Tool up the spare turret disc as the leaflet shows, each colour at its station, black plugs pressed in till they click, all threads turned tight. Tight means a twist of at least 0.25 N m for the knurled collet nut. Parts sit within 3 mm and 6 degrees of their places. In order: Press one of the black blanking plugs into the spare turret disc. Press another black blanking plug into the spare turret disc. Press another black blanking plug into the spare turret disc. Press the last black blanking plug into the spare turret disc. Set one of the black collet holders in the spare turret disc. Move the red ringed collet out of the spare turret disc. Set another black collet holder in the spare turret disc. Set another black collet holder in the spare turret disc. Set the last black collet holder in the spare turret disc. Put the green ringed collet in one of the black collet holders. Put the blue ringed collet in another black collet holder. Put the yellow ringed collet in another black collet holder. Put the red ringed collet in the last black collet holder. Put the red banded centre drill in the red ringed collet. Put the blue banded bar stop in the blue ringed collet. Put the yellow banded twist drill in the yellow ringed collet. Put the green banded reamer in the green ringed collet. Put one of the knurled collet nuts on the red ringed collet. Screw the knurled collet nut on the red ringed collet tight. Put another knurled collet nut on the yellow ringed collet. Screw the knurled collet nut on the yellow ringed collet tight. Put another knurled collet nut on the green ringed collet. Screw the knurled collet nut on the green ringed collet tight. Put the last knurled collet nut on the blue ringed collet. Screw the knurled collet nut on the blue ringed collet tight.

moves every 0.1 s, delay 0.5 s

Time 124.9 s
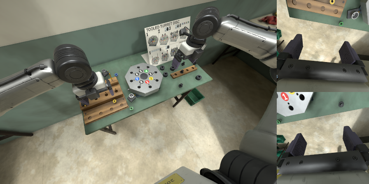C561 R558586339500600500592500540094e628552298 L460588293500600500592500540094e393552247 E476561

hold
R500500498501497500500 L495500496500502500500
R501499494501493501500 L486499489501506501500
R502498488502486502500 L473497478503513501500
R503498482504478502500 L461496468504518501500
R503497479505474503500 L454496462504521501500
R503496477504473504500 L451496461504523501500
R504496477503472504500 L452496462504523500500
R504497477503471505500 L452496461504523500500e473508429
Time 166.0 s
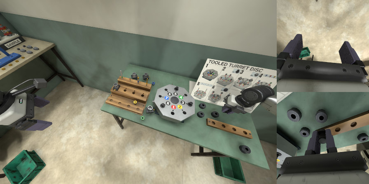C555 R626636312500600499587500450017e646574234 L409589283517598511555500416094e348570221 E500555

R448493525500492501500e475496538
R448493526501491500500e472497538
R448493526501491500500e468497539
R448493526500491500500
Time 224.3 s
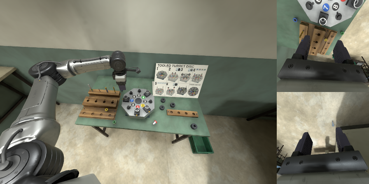C553 R606589196500600500600500496061e604564117 L477611349500600500503500400060e398571331 E540554

hold
hold
hold
L497508494500498500481
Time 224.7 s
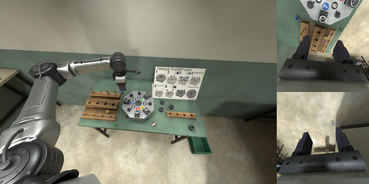C554 R605594198500600500600500496061e603567119 L476617351500600500503500400060e397575333 E540554

L493519487500496500500
L488532478500494500500
L485542471500492500500
L482547467500491500500
L482548466500491499500
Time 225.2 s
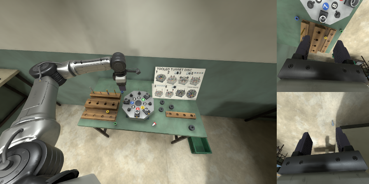C553 R603596198500600500600500497061e601569119 L473619349500600500504500400060e392577331 E540554

L482549465500491499500
L482549465500490500500
L482549466500490500500
L482548467500491500500
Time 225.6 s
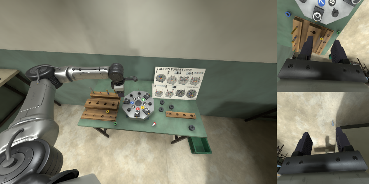C554 R605594198500600500600500496061e603568119 L471632340500600500514500401041e389580329 E540554

L483548468499491500500e499512497
L486546472499492500500
L490535481500494500500
L494524489500496500500
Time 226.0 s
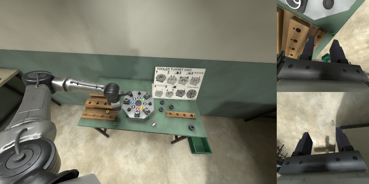C553 R603596198500600500600500497061e601569119 L459655324500600501529501404041e381586323 E540554

L498512496
hold
hold
hold
